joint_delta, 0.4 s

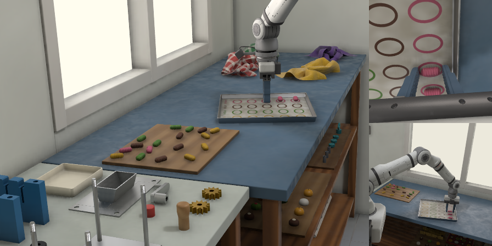R joints 63 62 72 0 46 -58, 357 -593 18, 0 0 -100, -10 -100 0, 41. Torso joints 543. Base. Camera 609 1238 490, 1 -96 -29, -100 0 -5

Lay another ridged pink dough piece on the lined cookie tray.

R478447536500517560500 B500500500
